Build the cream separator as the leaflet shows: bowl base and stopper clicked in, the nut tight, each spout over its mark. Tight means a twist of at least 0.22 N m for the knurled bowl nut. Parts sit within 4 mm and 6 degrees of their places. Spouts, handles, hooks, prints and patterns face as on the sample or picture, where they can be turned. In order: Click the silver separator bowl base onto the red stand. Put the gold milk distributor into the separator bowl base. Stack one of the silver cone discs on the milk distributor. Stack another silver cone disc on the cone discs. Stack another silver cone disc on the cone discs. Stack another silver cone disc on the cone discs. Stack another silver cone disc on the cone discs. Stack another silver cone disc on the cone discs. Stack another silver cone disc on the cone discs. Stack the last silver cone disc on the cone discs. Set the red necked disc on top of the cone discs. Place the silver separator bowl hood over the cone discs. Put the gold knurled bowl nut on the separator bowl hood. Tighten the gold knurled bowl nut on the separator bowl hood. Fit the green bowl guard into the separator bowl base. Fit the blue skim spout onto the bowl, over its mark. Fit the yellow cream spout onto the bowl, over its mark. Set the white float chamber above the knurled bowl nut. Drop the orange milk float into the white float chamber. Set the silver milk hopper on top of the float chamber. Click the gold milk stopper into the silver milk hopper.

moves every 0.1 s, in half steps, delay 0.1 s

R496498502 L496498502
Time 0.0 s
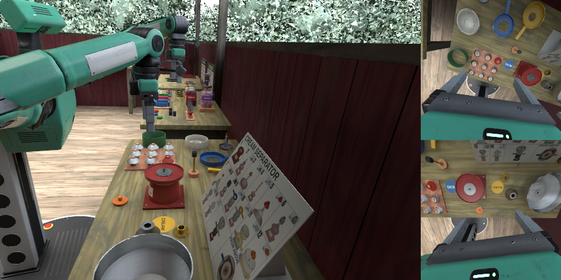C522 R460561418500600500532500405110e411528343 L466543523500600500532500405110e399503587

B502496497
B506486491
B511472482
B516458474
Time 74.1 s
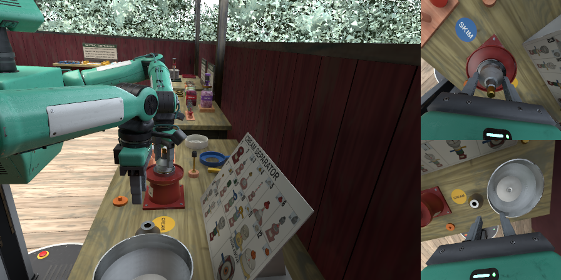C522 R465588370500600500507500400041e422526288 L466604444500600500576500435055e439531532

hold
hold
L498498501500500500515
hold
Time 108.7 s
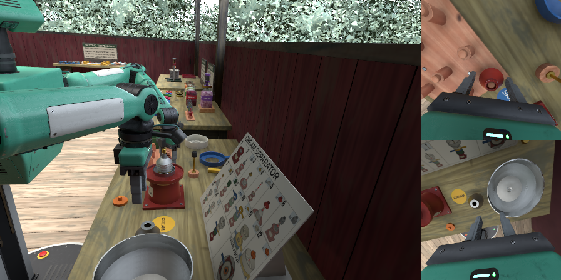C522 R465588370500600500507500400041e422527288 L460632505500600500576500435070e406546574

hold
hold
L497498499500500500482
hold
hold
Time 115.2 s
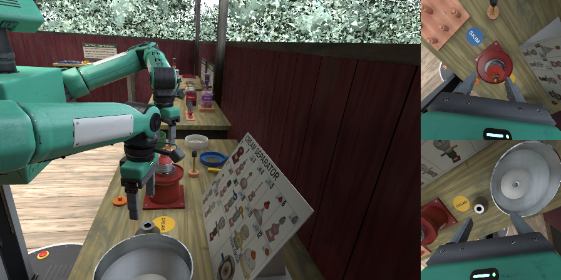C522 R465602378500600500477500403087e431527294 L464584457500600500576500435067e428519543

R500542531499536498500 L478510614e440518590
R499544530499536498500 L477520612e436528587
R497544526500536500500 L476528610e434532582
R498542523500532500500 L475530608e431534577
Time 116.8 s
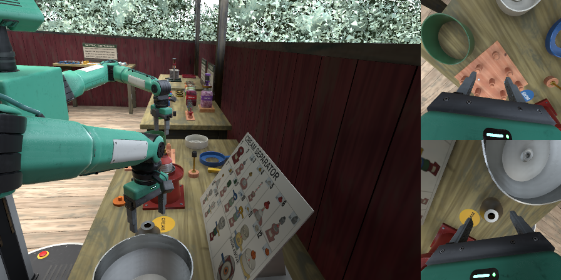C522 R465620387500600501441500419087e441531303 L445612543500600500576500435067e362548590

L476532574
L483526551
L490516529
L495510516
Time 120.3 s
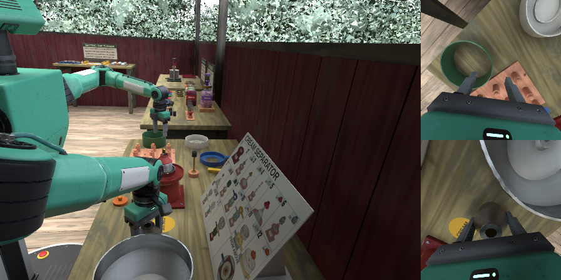C522 R464636387500600500442500419068e445541305 L441620558500600500576500435067e354553591

R497438513
R496414524
R493400539e506452521
R492402551e513446536
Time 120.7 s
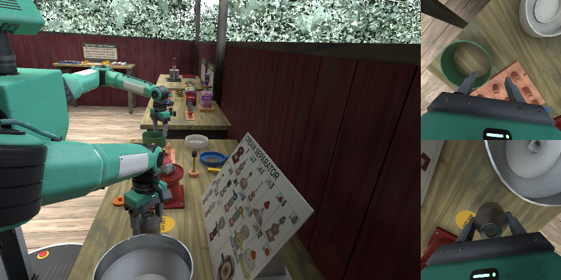C522 R463620392500600500441500419068e445534306 L441619558500600500576500435067e354552591

R494404561e519444547
R497408566e519448553
R497410571e520452559
R498414577e521454565
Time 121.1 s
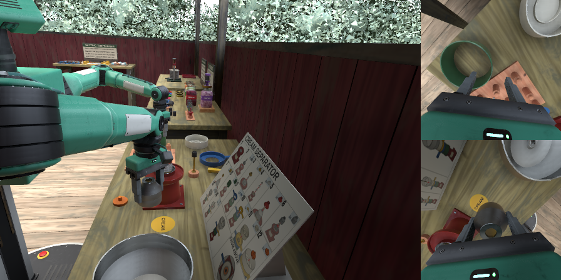C522 R463603404500600500442500419068e448523317 L441620558500600500576500435067e354552591

R498420581e522456572
R500426585e520458577
R501434589e519462584
R503440592e519468589
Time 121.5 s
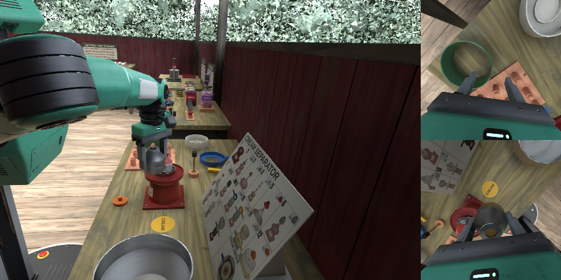C522 R463587421500600499441500419068e453514333 L441620559500600500576500435067e354552591

R507454595e521478592
R508472592e519488589
R508496570e515498571
R505510542e511506546
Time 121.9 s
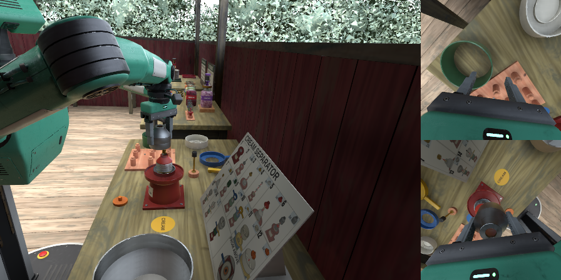C522 R465580441500600499441499419068e456510351 L441620559500600500576500435067e354552591

R502516517e509510522
R500512504e507508510
Re504506503
hold
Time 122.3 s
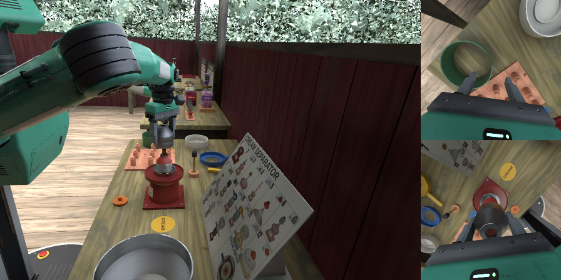C522 R465583445500600500441500419068e457512354 L441619558500600500576500435067e354552591

hold
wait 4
R498498496
hold
hold
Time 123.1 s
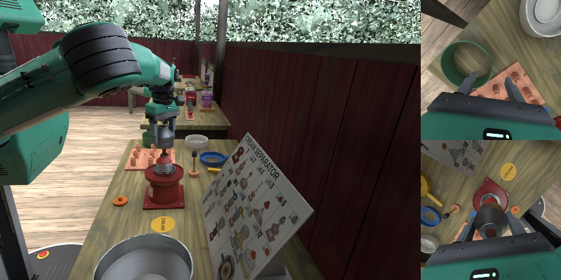C522 R465583445500600500441500419068e457512353 L441620559500600500576500435067e354552591

R499496498
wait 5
R498508496
R498520496
R499532498
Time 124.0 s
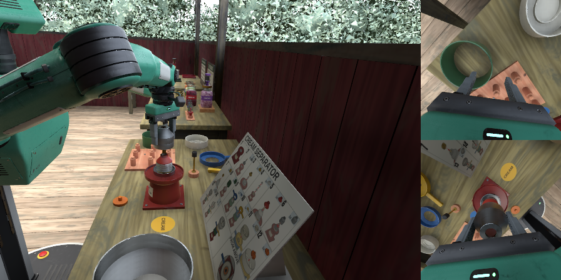C522 R465585445500600500441500419068e458513353 L441620559500600500576500435067e354552591

R499538498
R497544499
R497542499e510518506
R498544496e510520506
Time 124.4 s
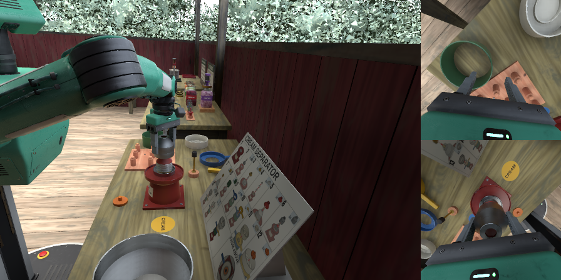C522 R465594445500600500441500419068e460517355 L441620559500600500576500435067e354552591

R498542496e510520506
R498536496e508520507
R499530498e507516505
R499522498e506516504
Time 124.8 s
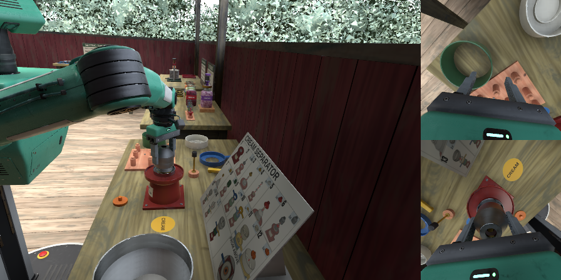C522 R465603445500600500441500419068e461521356 L441620559500600500576500435067e354552591

R497516499e504510504
R497512499e504508503
R499510498e504506503
Re503506501
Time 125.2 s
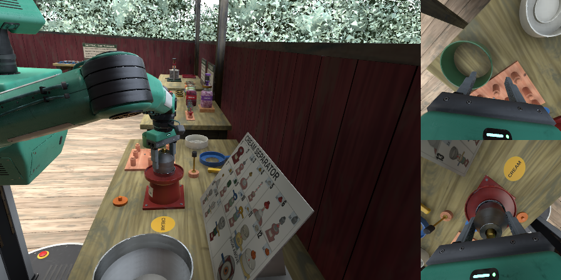C522 R465606445500600500441500419068e462522356 L441620559500600500576500435067e354552591

hold
hold
hold
R497498499500500500519
hold
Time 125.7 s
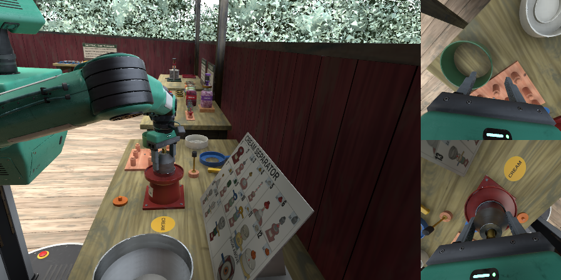C522 R466607445500600500441500419072e462523356 L441620559500600500576500435067e354552591

hold
hold
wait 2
R498484496500500500497
R498468496
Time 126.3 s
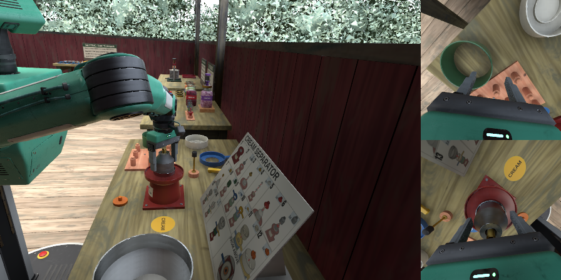C522 R465606445500600500442500419084e462522356 L441620559500600500576500435067e354552591

R499444498
R498432496
R500438491e487470487
R506454481e488478479
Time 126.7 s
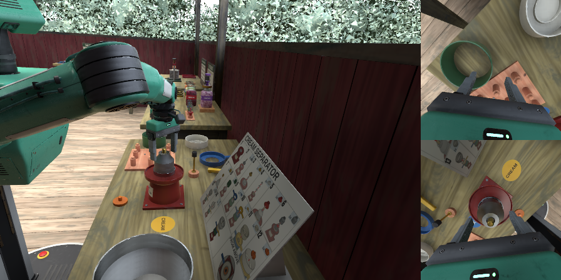C522 R466594444500600500441500419084e460517354 L441620559500600500576500435067e354552591

R519464457500502500500e487488460
R530466429501506502500e483496435
R537466408501510502500e479498417
R542470399500512500500e475502414
